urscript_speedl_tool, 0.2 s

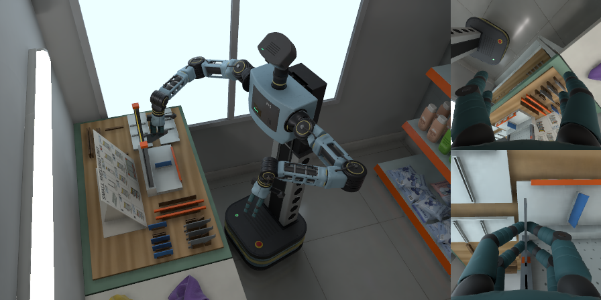R -318 1466 1478, -16 98 -6, 29 -2 -96, 0, tips 18 -7 130, 19 6 130, -19 6 131, -19 -7 131. L 159 1363 995, -12 99 7, -48 0 -87, 112, tips 19 66 131, 19 -66 131, -19 -66 131, -19 66 131. Base. Camera 1611, 2 73 68, 100 -2 0

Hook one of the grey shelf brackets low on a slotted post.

speedl(in_tool([-0.017, 0.000, 0.002, 0.00, 0.00, 0.00]), a=5) # right
rq_move(255) # right
set_thumb([0.000, 0.000, 0.000]) # right
set_index([0.000, 0.000, 0.000]) # right
set_middle([0.000, 0.000, 0.000]) # right
set_ring([0.000, 0.000, 0.000]) # right
speedl(in_tool([0.000, 0.000, 0.000, 0.00, 0.00, 0.00]), a=5) # left
rq_move(0) # left
set_thumb([0.000, 0.000, 0.000]) # left
set_index([0.000, 0.000, 0.000]) # left
set_middle([0.000, 0.000, 0.000]) # left
set_ring([0.000, 0.000, 0.000]) # left
set_base([0.000, 0.000, 0.00])
